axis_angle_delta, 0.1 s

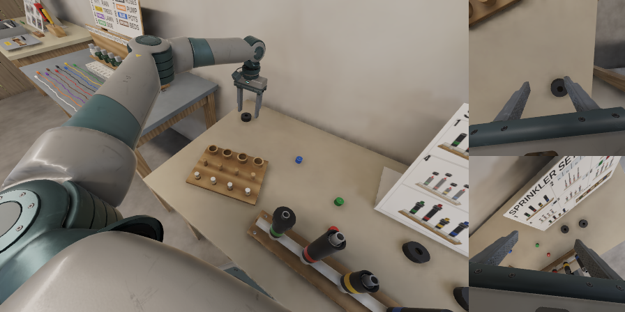R 603 -348 419, 0 0 -100, -83 -55 0, 128. L 744 300 82, -1 0 -100, 11 99 0, 78. Base. Camera 123 36 567, 56 31 -77, 48 -88 0

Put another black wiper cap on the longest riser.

right position: 0.0 0.0 0.0; rotation: 0.22 0.97 0.08 0.1
left position: 2.9 1.8 -1.2; rotation: 0.01 -0.02 1.00 18.0
base: 0.0 0.0 0.0
